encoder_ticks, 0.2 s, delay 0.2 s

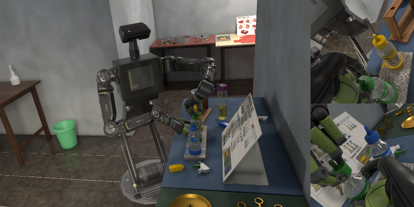R joints 29 9 -60 103 -11 -44 119, 475 160 910, 23 91 -34, 97 -24 1, 47, tips 15 13 125, 23 75 125, 6 75 125, -10 43 56, -22 42 51. L joints 96 26 -100 64 127 -110 -127, 473 168 976, -1 -1 -100, 98 20 -1, 27, tips 15 -26 124, 23 -68 125, 6 -68 125, -10 -43 56, -22 -41 51. Torso joints 405. Base. Camera 1596 -424 1642, -87 29 -41, 36 93 -11
2378,2156,1362,3216,1921,1553,3399,47,15,13,125,23,75,125,6,75,125,-10,43,56,-22,42,51,3139,2340,914,2775,3498,802,605,27,15,-26,124,23,-68,125,6,-68,125,-10,-43,56,-22,-41,51,405,0,0,2048

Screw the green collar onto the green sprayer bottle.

2377,2156,1362,3216,1922,1553,3400,32,17,41,120,22,62,123,6,63,121,-10,43,56,-21,41,51,3140,2339,914,2778,3496,803,609,14,15,-24,124,23,-69,125,6,-69,125,-11,-42,56,-21,-41,51,405,0,0,2048
